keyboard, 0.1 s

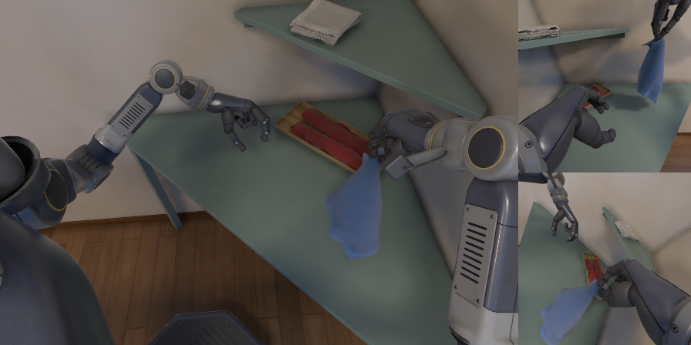R 197 444 348, -4 98 17, -24 -17 96, 0, tips 16 47 123, 25 62 125, 4 41 122, -10 43 56, -22 42 51. L -42 563 504, 34 81 -48, -90 14 -40, 40, tips 15 -19 124, 24 -74 125, 6 -74 125, -10 -40 66, -21 -39 60. Base. Camera 776, -4 81 59, 100 5 0

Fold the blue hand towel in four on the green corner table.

L> x1
